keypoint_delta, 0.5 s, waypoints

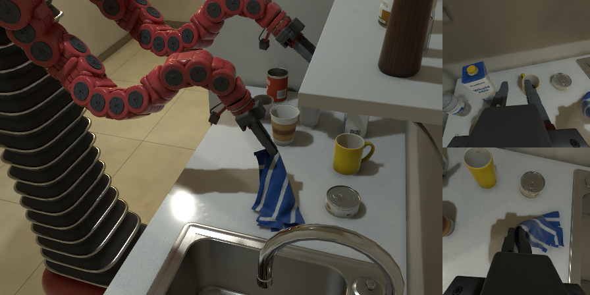R 106 660 891, 52 85 -11, -21 0 -98, 7. L 252 506 1068, 73 59 -35, -44 0 -90, 30. Camera 1703, -2 59 81, 100 4 0

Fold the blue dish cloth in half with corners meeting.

R512542548498501505496501496 L500500501
